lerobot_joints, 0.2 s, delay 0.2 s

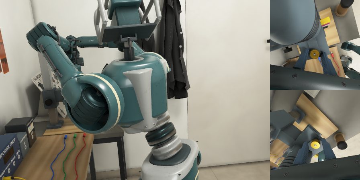R joints -61 139 63 65 -53 95 -154, 532 -286 251, -13 22 -97, -10 -97 -21, 37. L joints 133 -12 -119 73 -44 61 156, 449 -149 250, 20 -17 -97, -98 3 -21, 37. Torso joints 263. Base. Camera -408 815 562, 44 -85 -27, -89 -44 -7
{"right_j1.pos": -60.9, "right_j2.pos": 139.5, "right_j3.pos": 62.8, "right_j4.pos": 65.2, "right_j5.pos": -52.7, "right_j6.pos": 95.1, "right_j7.pos": -154.1, "right_grip.pos": 33, "left_j1.pos": 132.9, "left_j2.pos": -11.8, "left_j3.pos": -118.9, "left_j4.pos": 73.3, "left_j5.pos": -44.0, "left_j6.pos": 61.2, "left_j7.pos": 155.7, "left_grip.pos": 33, "t1.pos": 263.1, "forward.pos": 0.0, "left.pos": 0.0, "turn_left.pos": 0.0}

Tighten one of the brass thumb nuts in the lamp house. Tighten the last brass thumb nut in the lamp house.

{"right_j1.pos": -61.1, "right_j2.pos": 139.3, "right_j3.pos": 63.1, "right_j4.pos": 65.2, "right_j5.pos": -52.8, "right_j6.pos": 95.3, "right_j7.pos": -157.1, "right_grip.pos": 33, "left_j1.pos": 133.2, "left_j2.pos": -12.0, "left_j3.pos": -119.3, "left_j4.pos": 73.3, "left_j5.pos": -43.5, "left_j6.pos": 61.1, "left_j7.pos": 158.0, "left_grip.pos": 33, "t1.pos": 263.1, "forward.pos": 0.0, "left.pos": 0.0, "turn_left.pos": 0.0}
